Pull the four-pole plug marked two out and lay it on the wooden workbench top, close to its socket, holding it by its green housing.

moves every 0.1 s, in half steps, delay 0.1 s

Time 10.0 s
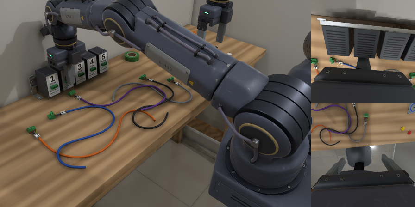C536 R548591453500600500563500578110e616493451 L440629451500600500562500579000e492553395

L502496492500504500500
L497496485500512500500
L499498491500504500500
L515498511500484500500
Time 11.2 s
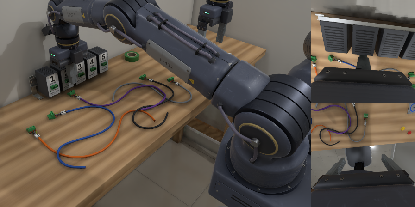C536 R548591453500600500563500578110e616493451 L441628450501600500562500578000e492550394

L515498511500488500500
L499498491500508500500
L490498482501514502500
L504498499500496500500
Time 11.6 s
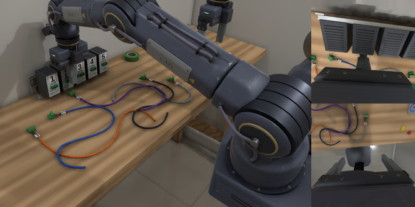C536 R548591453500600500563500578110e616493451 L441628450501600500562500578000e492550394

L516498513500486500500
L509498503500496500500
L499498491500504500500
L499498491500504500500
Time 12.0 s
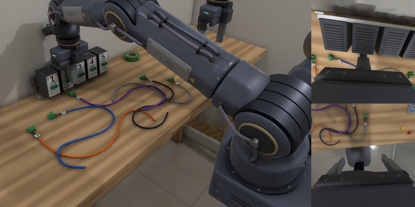C536 R548591453500600500563500578110e616493451 L442628450500600500560500580000e493549394

hold
hold
hold
L501500497502500503536
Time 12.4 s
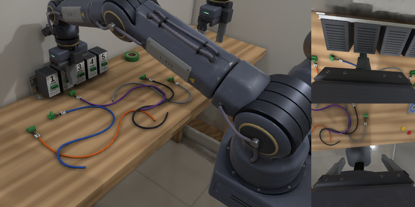C536 R548591453500600500563500578110e616493451 L442628449501600500562500579000e492549393

L501502497505500507500
L499506498507498510500
L499512498511498512500
L498516497512498514500
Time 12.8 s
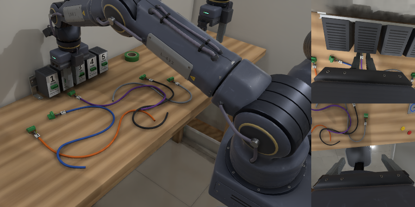C536 R548591452500600500563500578110e616493451 L441630449495600503561500579024e493545392

L498516497513496515500
L499518498512496518500
L499518498511498516500
L501520497509498513500
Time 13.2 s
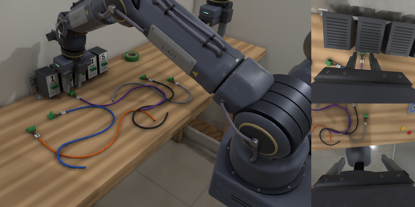C536 R548591452500600500563500578110e616493451 L441634449483598513559500580036e494538388

L499518498508498509500
L501516497505498507500
L501512497
L503510501
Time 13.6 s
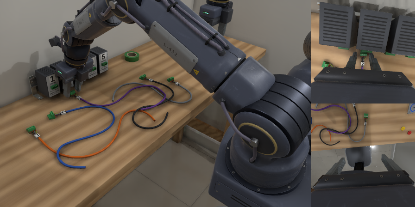C536 R548591452500600500563500578110e616493451 L440637449478596516558500581036e494537388

L502506499
hold
hold
hold
L500498500500500500464
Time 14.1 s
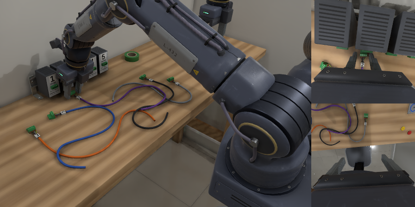C536 R548591452500600500563500578110e616493451 L440639449478596516558500581036e494538389

hold
hold
hold
hold
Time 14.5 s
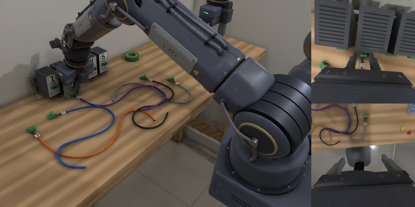C536 R548591452500600500563500578110e616493451 L440639449478596516558500581028e494538389

hold
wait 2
L503496498
L503490498
L504482495
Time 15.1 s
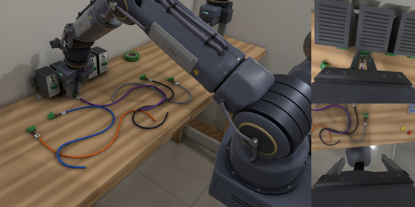C536 R548591453500600500563500578110e616493451 L440639449478596516558500581019e494538389

L504474492
L506474491
L508480490e499486484
L506490491e495494486
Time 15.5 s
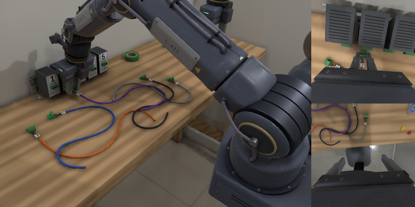C536 R548591452500600500563500578110e616493451 L441634448478596516558500581019e495534387

Le497500495
hold
hold
L504502495
L506510491
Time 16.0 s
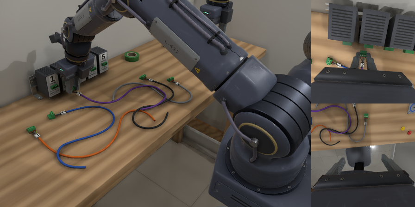C536 R548591453500600500563500578110e616493451 L441633447478596516558500581019e494533386

L508518490
L507522493
L505520494
L502512496
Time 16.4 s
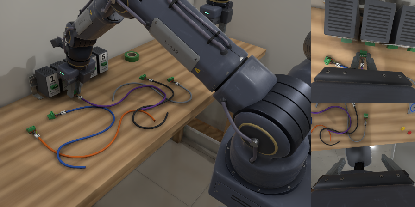C536 R548591452500600500563500578110e616493451 L443637445478596516558500581019e494534386

L502504499
hold
L502500499
hold
hold
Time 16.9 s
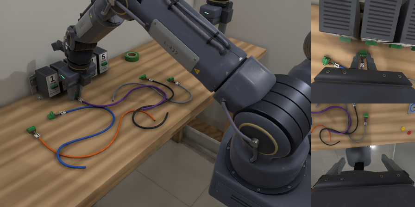C536 R548591452500600500563500578110e616493451 L443639445478596515558500581019e494535386

hold
L502500499500500500521
hold
hold
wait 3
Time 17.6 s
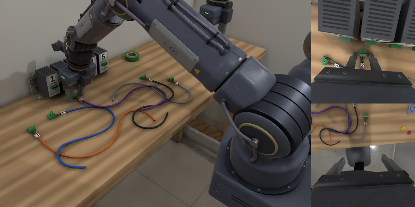C536 R548591452500600500563500578110e616493451 L443639445478596515558500581040e494535386

L502492499
L503484498
L508468494
L510450490
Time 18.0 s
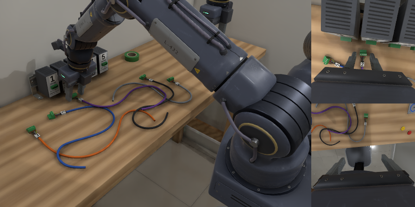C536 R548591452500600500563500578110e616493451 L443637445478596515558500581040e494534386

L515432487
L519416485
L520414484
L518424488
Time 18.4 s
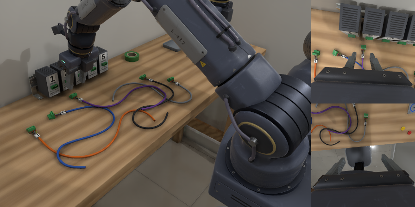C536 R548591452500600500563500578110e616493451 L446622442478596516558500581040e498524381

L513442491
L508460494
L505478494
hold
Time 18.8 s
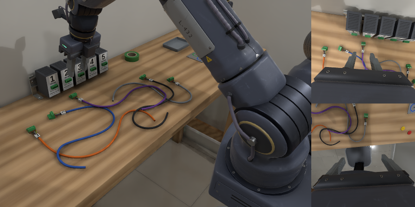C536 R548591452500600500563500578110e616493451 L448612441478596516558500581040e502517377

hold
hold
hold
hold
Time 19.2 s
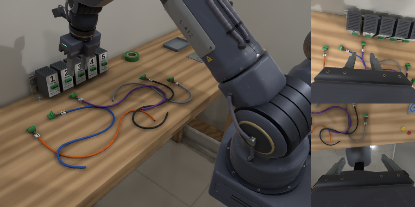C536 R548591452500600500563500578110e616493451 L449611440478596515558500581040e502516376

hold
hold
hold
hold
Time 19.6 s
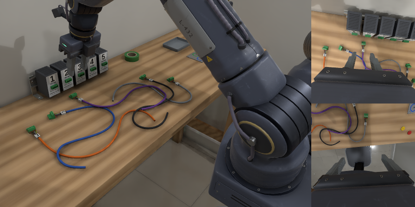C536 R548591452500600500563500578110e616493451 L449611440478596515558500581040e502516376

done
